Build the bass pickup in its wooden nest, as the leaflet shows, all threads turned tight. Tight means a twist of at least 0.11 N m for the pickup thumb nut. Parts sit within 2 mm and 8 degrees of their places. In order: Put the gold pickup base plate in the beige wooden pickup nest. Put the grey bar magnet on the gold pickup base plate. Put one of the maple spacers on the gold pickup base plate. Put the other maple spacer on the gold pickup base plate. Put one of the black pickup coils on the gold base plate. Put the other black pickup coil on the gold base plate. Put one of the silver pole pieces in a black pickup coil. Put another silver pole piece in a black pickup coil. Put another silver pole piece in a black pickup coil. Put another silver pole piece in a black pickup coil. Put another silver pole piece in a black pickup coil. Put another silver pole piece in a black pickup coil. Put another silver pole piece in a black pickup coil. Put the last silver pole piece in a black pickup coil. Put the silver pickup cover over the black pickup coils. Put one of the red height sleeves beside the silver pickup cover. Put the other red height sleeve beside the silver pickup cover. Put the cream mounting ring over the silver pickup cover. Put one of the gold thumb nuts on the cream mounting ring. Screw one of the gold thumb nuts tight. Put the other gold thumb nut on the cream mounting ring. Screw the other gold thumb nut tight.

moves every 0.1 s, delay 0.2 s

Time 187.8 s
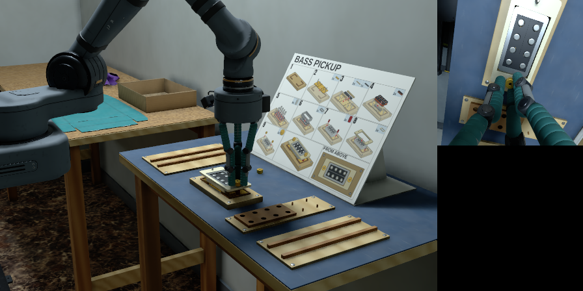C518 R506611532500600501506499600014e462500542

R500500500500535500500
R500500500500549500500
R500500500500555500500
R501500500500557500500
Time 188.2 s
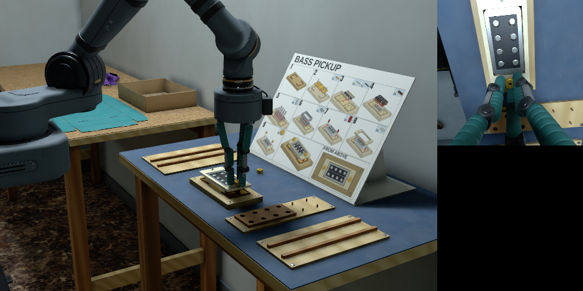C518 R506611532500600501540499592014e462500543

R501500500500557500500
R500500500500557500500
R500499500500557500500
R501499500500557500500
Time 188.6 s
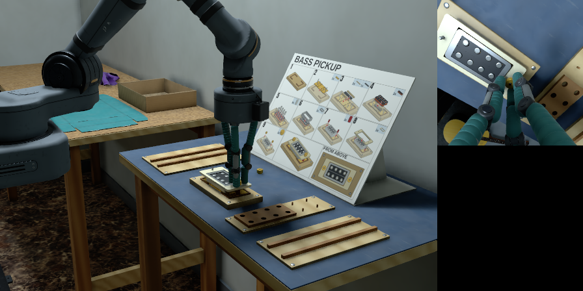C518 R506611532500600501598500520014e461502544

R500499500500557500500
R500499500500554500500
R500500500500542500500
R500500500500527500500
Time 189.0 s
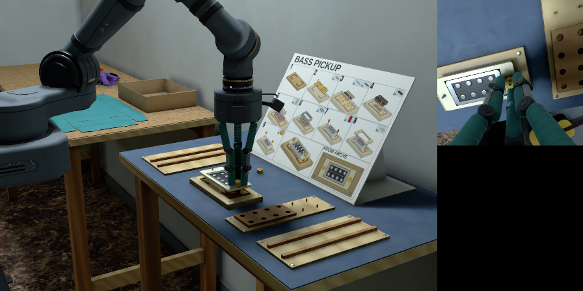C518 R506611532500600501585500447014e460503544

R500499500500520500500
R500499500500519500500
R500499500500519500500
R500499500500521500500
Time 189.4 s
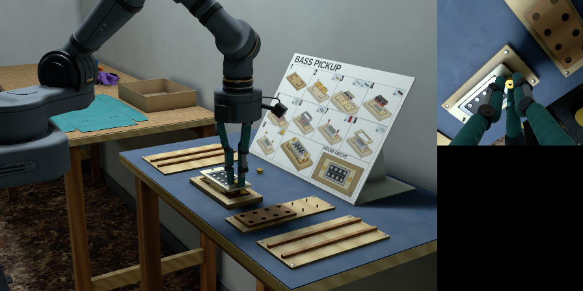C518 R506611532500600501546501411015e460503545

R500500500500534500500
R500500500500545500500e498506502
R500499500500532500500
hold
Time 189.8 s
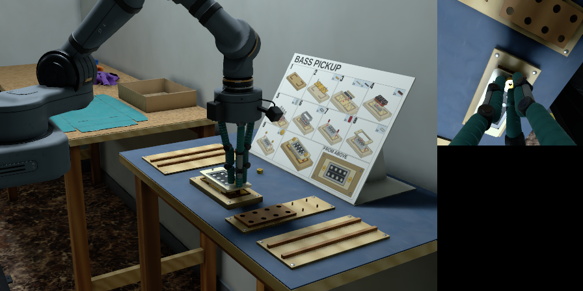C518 R506611532500600501504501400015e460504545

R500500500500495500500
hold
hold
hold
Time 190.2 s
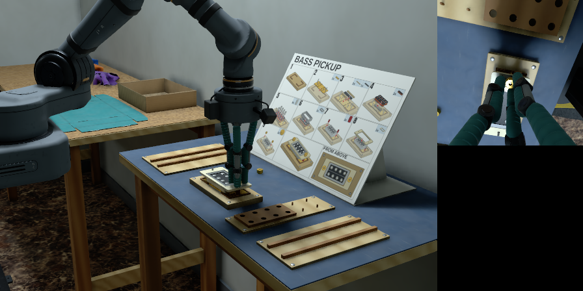C518 R507611532500600501489501401015e459505546

hold
R500500500500500500507
hold
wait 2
R500500500500492500500
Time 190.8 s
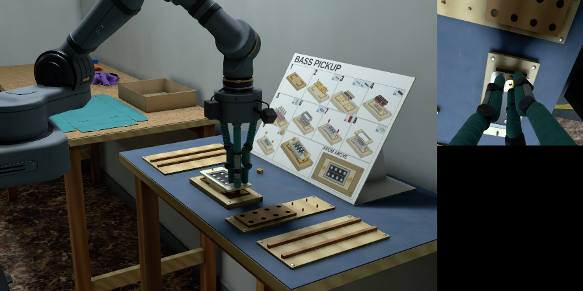C518 R507611532500600501490501400019e459505545

R500500500500472500500
R500500500500456500500
R500500500500451500500
R500500500500450500500
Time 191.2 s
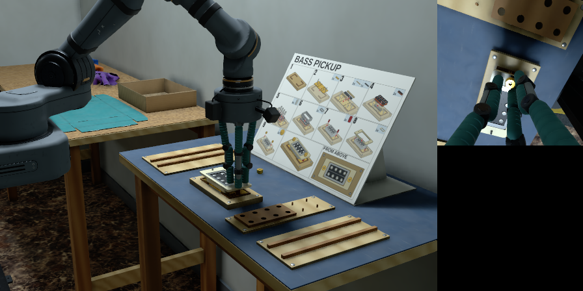C518 R506611532500600501509501400022e459505545

R500500500500449500500
R500500500500449500500
R500500500500450500500
R500500500500450500500
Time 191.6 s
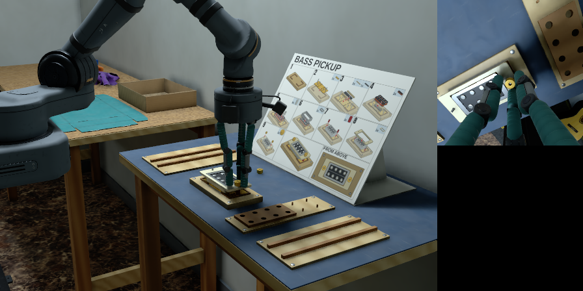C518 R506611532500600500568500427022e460503545

R500500500500450500500
R500500500500457500492
R500500500500476500500
hold
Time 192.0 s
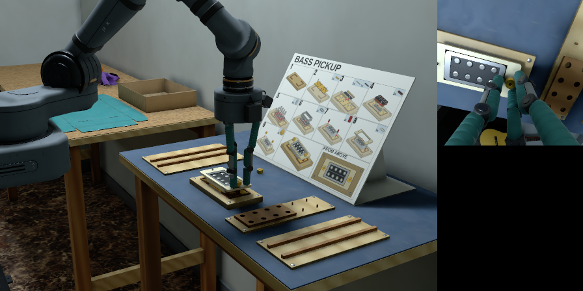C518 R507611532500600500600500504022e461502544

hold
hold
hold
R500500500500523500500
R500500500500546500500
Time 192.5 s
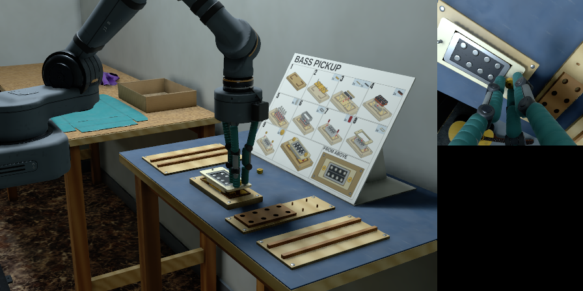C518 R507611532500600500597500525015e461502544

R499500500500554500500
R500500500500481500500
hold
hold
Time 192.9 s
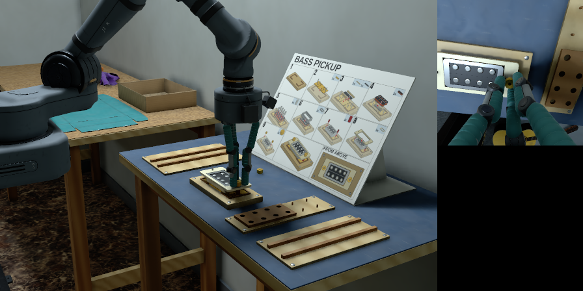C518 R506611532500600500596500472015e461502544

hold
R500500500500501500500
R500500500500501500492
R500500500500500500492
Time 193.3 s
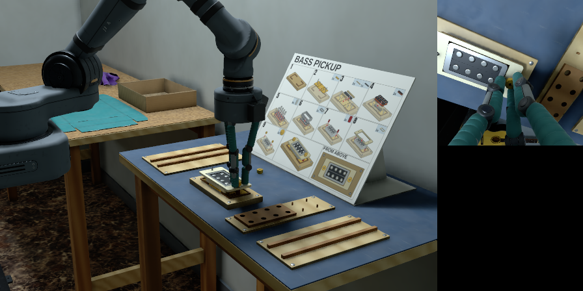C518 R506611532500600500600500509015e461502544

R500500500500500500493
hold
hold
hold
